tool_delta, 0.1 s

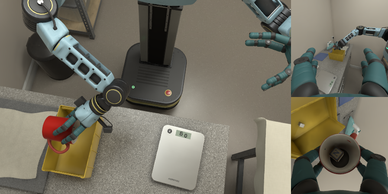R -254 838 158, -77 51 -39, -13 -72 -68, 68, tips 19 -41 131, 19 43 131, -19 41 131, -19 -40 131. L 294 625 294, -98 7 -19, -18 5 98, 112, tips 19 66 131, 19 -66 131, -19 -66 131, -19 66 131. Camera 1057, 0 95 30, 100 0 0

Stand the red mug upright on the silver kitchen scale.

R531503469513515513485t500522496i501468494m501467493r501532493 L500500500500500500500
